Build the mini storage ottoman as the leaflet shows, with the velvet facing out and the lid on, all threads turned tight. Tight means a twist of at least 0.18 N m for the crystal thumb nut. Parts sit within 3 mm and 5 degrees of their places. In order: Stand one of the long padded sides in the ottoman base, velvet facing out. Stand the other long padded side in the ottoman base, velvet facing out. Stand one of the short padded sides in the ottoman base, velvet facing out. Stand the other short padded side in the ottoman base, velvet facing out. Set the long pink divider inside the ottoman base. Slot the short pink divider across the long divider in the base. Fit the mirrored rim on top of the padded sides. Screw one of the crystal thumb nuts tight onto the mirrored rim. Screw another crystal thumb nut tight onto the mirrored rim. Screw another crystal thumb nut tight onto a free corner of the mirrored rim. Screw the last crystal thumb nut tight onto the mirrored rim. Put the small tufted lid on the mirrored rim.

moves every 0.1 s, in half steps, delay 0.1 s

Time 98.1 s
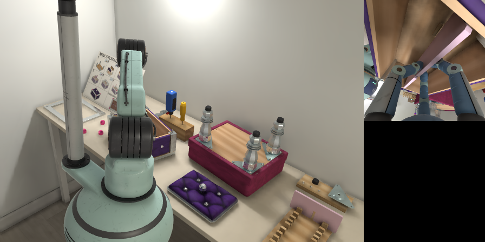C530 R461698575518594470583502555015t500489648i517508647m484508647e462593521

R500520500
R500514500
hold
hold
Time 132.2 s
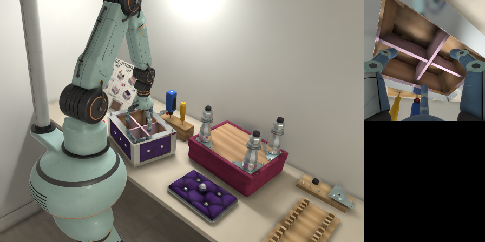C530 R468687564497600506448493585112t500433647i553531647m445532647e453545526

R453448512500496500500t500505500i490494500m510494500
R432466518498494500500t500508500i490494500m510494500
R414488523498494500500t500509500i490494500m510494500
R395498529498492498500t500510500i490494500m510494500
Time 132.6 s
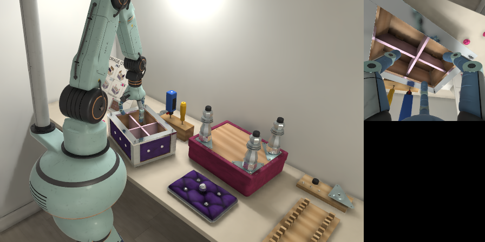C530 R454679568497600505444495583088t500441647i542524647m457525647e444541523

R385500530498492498500t500509500i489494500m510494500
R379500532498490500500t500509500i489494500m511494500
R381500532498490500500t500509500i490494500m511494500
R379500532498490500500t500512500i495497500m509495500
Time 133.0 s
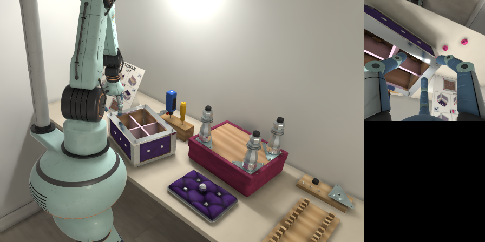C530 R428679575500600503439498579061t500453647i529517647m469518647e431542527

R377500534498490502500t500512500i496498500m505497500
R383502532498490502500t500512500m503498500
R389504531498492500500t500506498i491495497m509495497
R403514526498492500500t500518493i476486488m524486488
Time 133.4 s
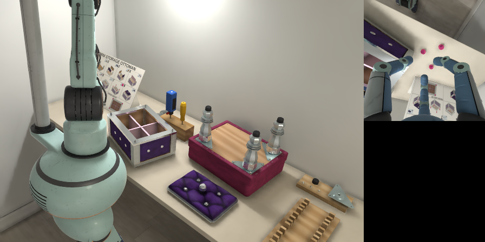C530 R402679582501600501433500574043t500467646i524514646m476514646e418546533

R424528520t500504499i496498499m504498499
R451552514500496502500t500512497i490495496m509495496
R475576508t500495504i514508506m486508506
R492588503
